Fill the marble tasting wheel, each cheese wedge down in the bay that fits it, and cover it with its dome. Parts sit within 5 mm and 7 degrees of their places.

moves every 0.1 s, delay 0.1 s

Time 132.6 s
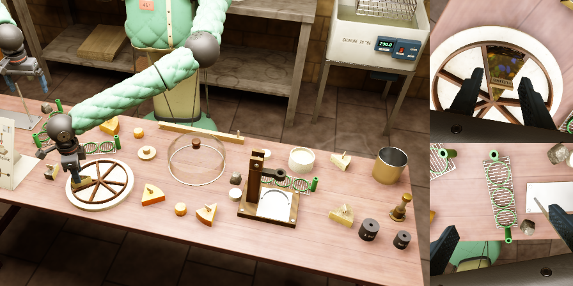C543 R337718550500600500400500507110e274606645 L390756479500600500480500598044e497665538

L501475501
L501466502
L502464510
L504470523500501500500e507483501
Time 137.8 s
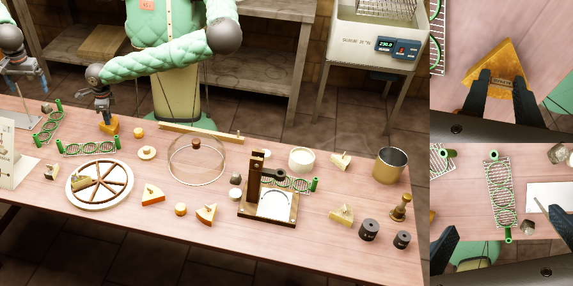C543 R337718550500600500400500507110e274606645 L401760556500600500493500600028e515654538

hold
L501499501500500501497
hold
L501497501
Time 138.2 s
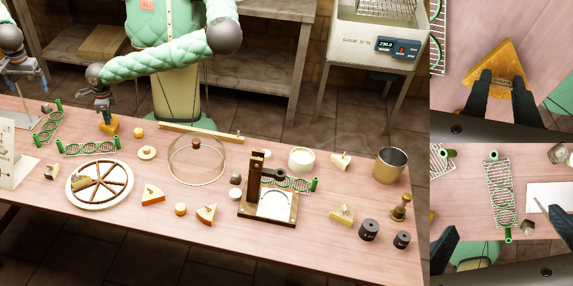C543 R337718550500600500400500507110e274606645 L401760556500600500493500600026e515654538

L500490501500500500496
L500479501500500500508
L501466501
L501456500
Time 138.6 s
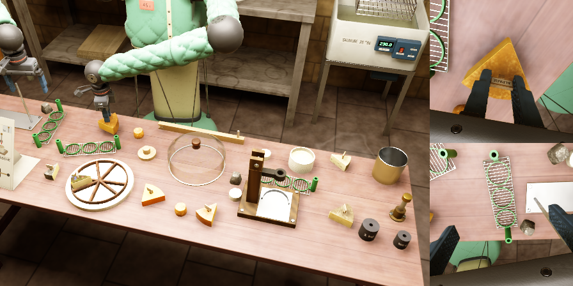C543 R337718550500600500400500507110e274606645 L401753556500600500493500600026e516650539

L502452497e506476504
L503451491e507475505
L506456480500499500500
L509463470500497500500
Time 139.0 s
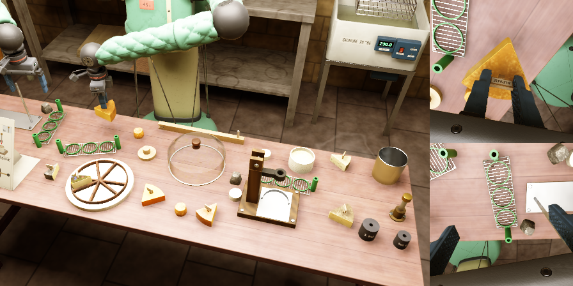C543 R337718550500600500400500507110e274606645 L402734552500600500493500600026e521639541

L512473460500494500500
L512481456500492500500
L513488451500490500500
L514493450499490500500e507504500
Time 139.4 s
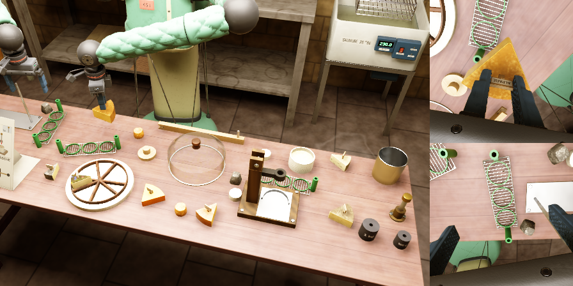C543 R337718550500600500400500507110e274606645 L406726534500600501482499598026e528637542

L515497448499490500500e504506499
L515498448499490500500e501509498
L515500447500489500500e499513497
L514502449500490500500e495515496
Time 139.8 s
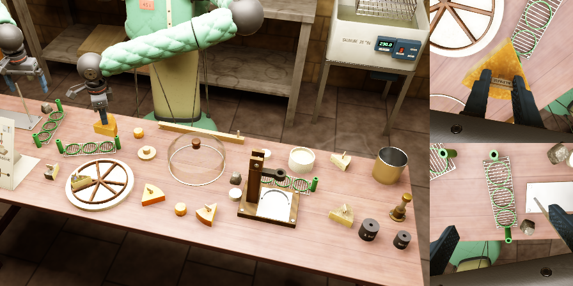C543 R337718550500600500400500507110e274606645 L412726512500600500468500595026e531639542

L514507450499490500500e494515496
L512513455499491500500e490518495
L511521463499494500500e489523494
L508526472e488525494
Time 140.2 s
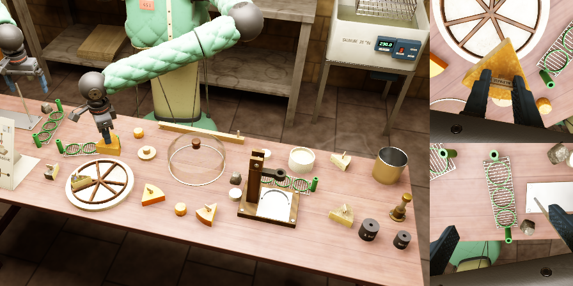C543 R337718550500600500400500507110e274606645 L417732493500600500456500590026e530645541

L505528484499499500500e487524494
L502528494e488522495
L501522500
L501514502
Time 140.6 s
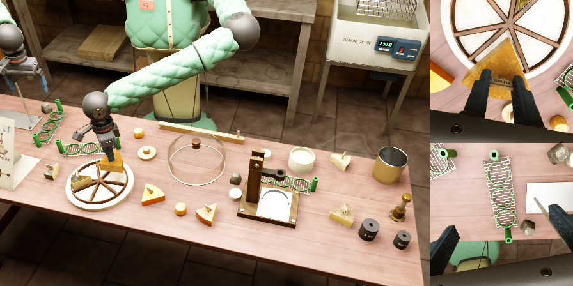C543 R337718550500600500400500507110e274606645 L418744488500600500455500590026e528651540

L501506502
hold
hold
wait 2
L500505500
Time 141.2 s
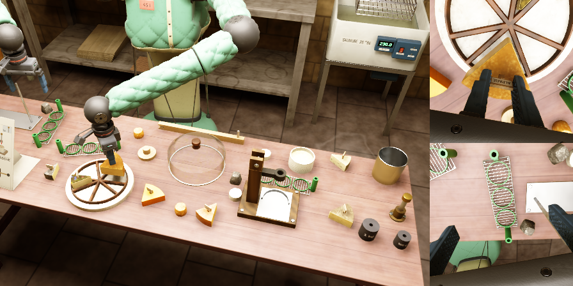C543 R337718550500600500400500507110e274606645 L418746488500600500456500590026e528653540

L499513500
L499518501
L500517501
L501512501
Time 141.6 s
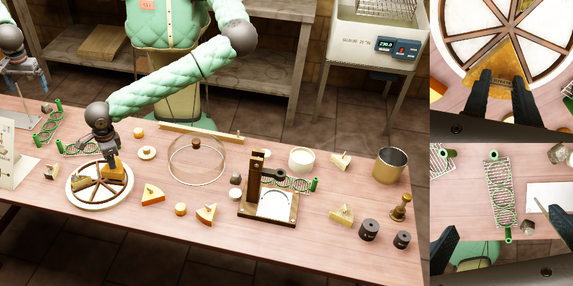C543 R337718550500600500400500507110e274606645 L417753488500600500456500590026e527657539

L501507501
L501502501
hold
L501498501
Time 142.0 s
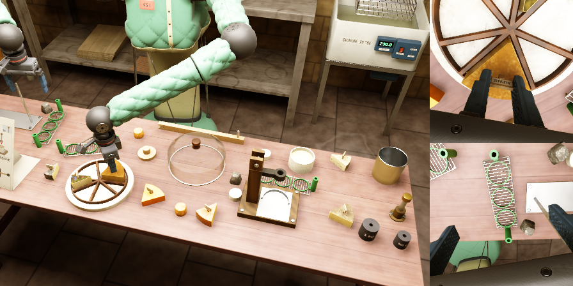C543 R337718550500600500400500507110e274606645 L417756488500600500456500590026e526658539

hold
L501499501500500500518
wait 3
L501497501
L501490501
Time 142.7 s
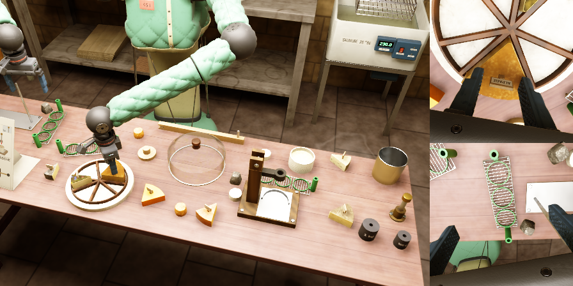C543 R337718550500600500400500507110e274606645 L417756488500600500456500590044e526658539

L501480501
L502469501
L505463499
L516466494500498500500e506487502
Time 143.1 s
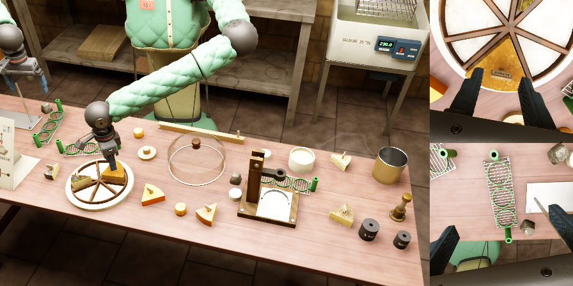C543 R337718550500600500400500507110e274606645 L417747488500600500456500590044e528653540

L529475488500496500500e514492503
L541484481500494500500e523497505
L548490478500493500500e525502505
L551494477500493500500e525504505
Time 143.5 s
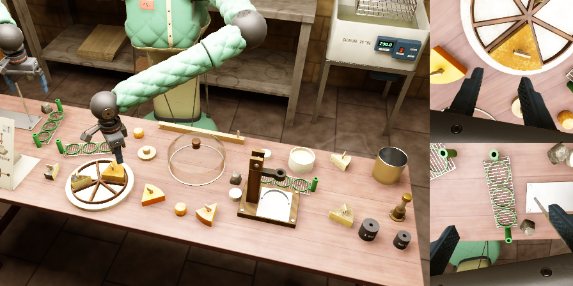C543 R337718550500600500400500507110e274606645 L430738482500600500450500587044e539649542

L551496477500493500500e524507505
L551497476500493500500e522507505
L551498477500493500500e520507505
L551498477500493500500e518506505
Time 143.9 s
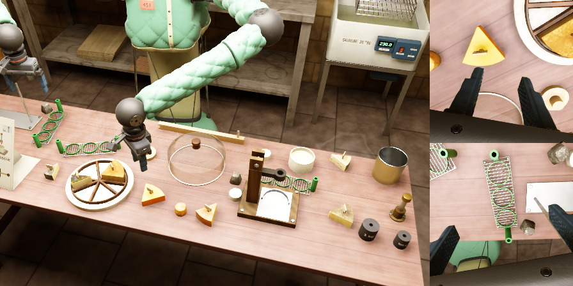C543 R337718550500600500400500507110e274606645 L450737472500600500442500581044e551649545

L552499476500493500500
L551498476500493500500
L551499477500493500500
L551500477500493500500
